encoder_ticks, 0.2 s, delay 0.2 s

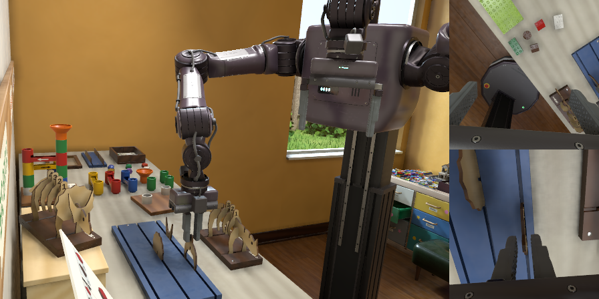R joints 80 33 -108 86 -65 -7 72, 485 -167 88, 0 0 -100, -95 33 0, 16. L joints 150 28 -137 113 -59 42 -165, 442 159 413, 0 0 -100, 50 -87 0, 110. Torso joints 790. Camera 1110 506 512, -71 -67 -21, -69 72 7
2956,2428,815,3027,1304,1968,2862,16,3758,2365,493,3339,1374,2528,171,110,790

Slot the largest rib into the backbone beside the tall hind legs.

2956,2428,815,3026,1304,1969,2861,0,3758,2365,493,3339,1374,2528,171,110,790
